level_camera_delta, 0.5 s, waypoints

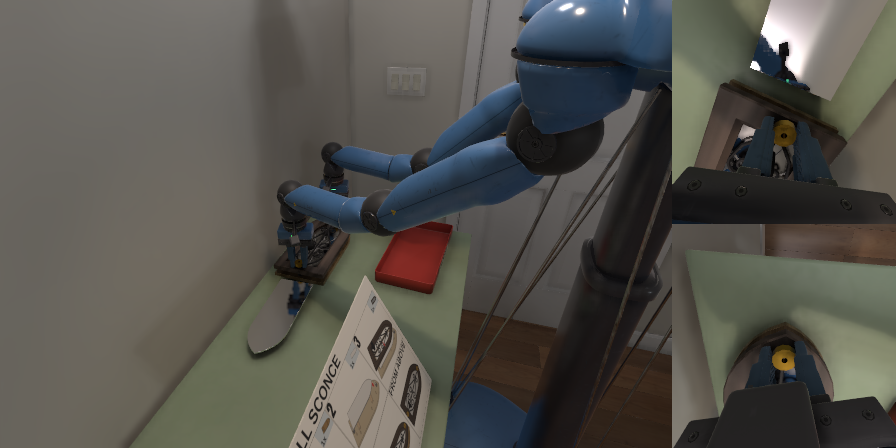R -30 706 1214, 0 100 0, 100 0 -9, 25. L -136 705 939, 0 100 0, -100 0 9, 24. Base. Camera 766, -2 53 85, 100 4 0

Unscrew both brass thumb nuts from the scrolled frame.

R500499500500450500511 L500500500500451500515
